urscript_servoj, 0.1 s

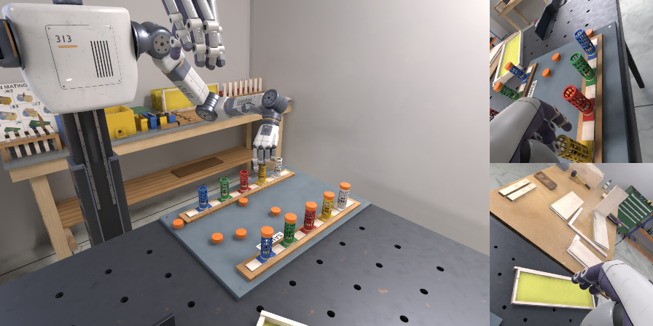R joints 112 10 -88 73 -104 85 -116, 633 30 1337, 0 0 -100, 100 0 0, 96, tips 15 -12 123, 21 106 124, 4 106 125, -13 107 122, -28 104 102. L joints -10 39 24 103 75 -90 -65, 389 414 946, 0 0 -100, -50 86 0, 49, tips 15 -3 124, 15 -90 126, 6 -44 74, -10 -40 66, -21 -40 60. Torso joints 833. Base. Camera 1039 -214 1378, -69 59 -43, 65 76 1
servoj([1.9582, 0.1663, -1.5369, 1.2709, -1.8111, 1.4874, -2.0319]) # right
rq_move(0) # right
set_thumb([0.015, -0.012, 0.123]) # right
set_index([0.021, 0.106, 0.124]) # right
set_middle([0.004, 0.106, 0.125]) # right
set_ring([-0.013, 0.107, 0.122]) # right
set_little([-0.028, 0.104, 0.102]) # right
servoj([-0.1761, 0.6755, 0.4138, 1.7921, 1.3139, -1.5695, -1.1389]) # left
rq_move(126) # left
set_thumb([0.015, -0.003, 0.124]) # left
set_index([0.015, -0.090, 0.126]) # left
set_middle([0.006, -0.044, 0.074]) # left
set_ring([-0.010, -0.040, 0.066]) # left
set_little([-0.021, -0.040, 0.060]) # left
set_torso([0.833])
set_base([0.000, 0.000, 0.0000])

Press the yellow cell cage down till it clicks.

servoj([1.9577, 0.1676, -1.5368, 1.2723, -1.8114, 1.4869, -2.0313]) # right
servoj([-0.1832, 0.6641, 0.4047, 1.7718, 1.3049, -1.5491, -1.1647]) # left
rq_move(127) # left
set_thumb([0.015, -0.004, 0.124]) # left
set_index([0.015, -0.091, 0.126]) # left
set_middle([0.006, -0.043, 0.075]) # left
set_ring([-0.010, -0.040, 0.065]) # left
set_base([0.000, 0.000, 0.0001])
